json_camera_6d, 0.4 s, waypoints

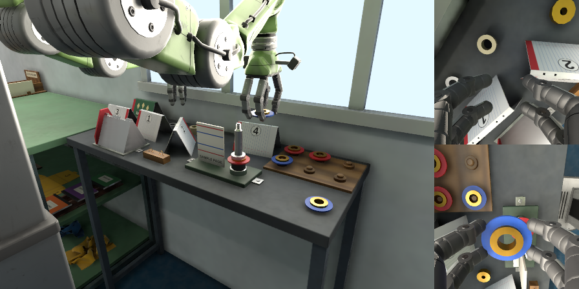R 113 -84 737, 4 92 39, -60 33 -73, 45, tips 19 -30 147, 18 31 146, -18 31 147, -18 -31 146. L -139 -161 1044, 3 92 38, 1 38 -92, 34, tips 18 25 147, 18 -25 146, -18 -25 146, -18 25 146. Base. Camera 384, -3 -92 -38
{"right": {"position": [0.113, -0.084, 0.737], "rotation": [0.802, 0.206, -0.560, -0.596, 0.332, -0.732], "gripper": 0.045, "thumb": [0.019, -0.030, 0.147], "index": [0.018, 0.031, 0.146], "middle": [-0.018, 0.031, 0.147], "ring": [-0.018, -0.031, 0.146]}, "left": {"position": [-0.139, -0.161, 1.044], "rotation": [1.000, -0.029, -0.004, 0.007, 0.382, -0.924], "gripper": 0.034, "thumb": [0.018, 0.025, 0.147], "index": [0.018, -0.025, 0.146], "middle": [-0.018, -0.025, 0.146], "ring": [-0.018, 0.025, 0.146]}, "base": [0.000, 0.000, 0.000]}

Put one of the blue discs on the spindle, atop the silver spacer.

{"right": {"position": [0.056, -0.080, 0.738], "rotation": [0.803, 0.208, -0.558, -0.595, 0.324, -0.736], "gripper": 0.031, "thumb": [0.019, -0.024, 0.145], "index": [0.018, 0.022, 0.144], "middle": [-0.018, 0.023, 0.145], "ring": [-0.018, -0.023, 0.145]}, "left": {"position": [-0.139, -0.161, 1.044], "rotation": [1.000, -0.029, -0.004, 0.007, 0.383, -0.924], "gripper": 0.035, "thumb": [0.018, 0.025, 0.147], "index": [0.018, -0.025, 0.147], "middle": [-0.018, -0.025, 0.147], "ring": [-0.018, 0.025, 0.147]}, "base": [0.000, 0.000, 0.000]}
